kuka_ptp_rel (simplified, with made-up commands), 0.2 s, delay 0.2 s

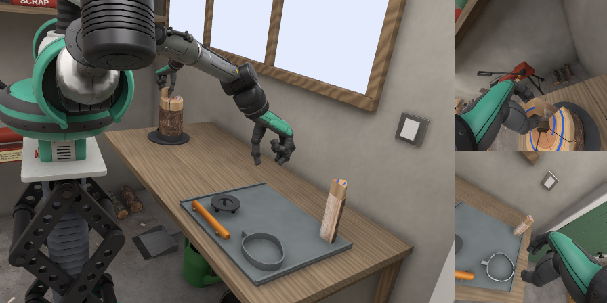R joints 6 119 -7 131 77 -46 60, 415 -324 297, 1 -2 -100, 99 -11 1, 42, tips 15 18 125, 24 75 126, 7 75 125, -10 40 66, -21 39 60. L joints 89 67 -93 65 56 -101 110, 450 619 223, -3 0 -100, 40 -92 -1, 28, tips 15 -24 124, 23 -67 125, 6 -67 125, -10 -43 56, -22 -41 51. Torso joints 377. Base. Camera -62 -1003 643, 44 82 -38, 90 -43 11

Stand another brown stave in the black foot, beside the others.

R: GRIP(41.8)
L: PTP_REL {A1 -0.59, A2 -0.17, A3 -0.01, A4 -0.20, A5 0.08, A6 0.52, A7 0.32}
L: GRIP(13.4)
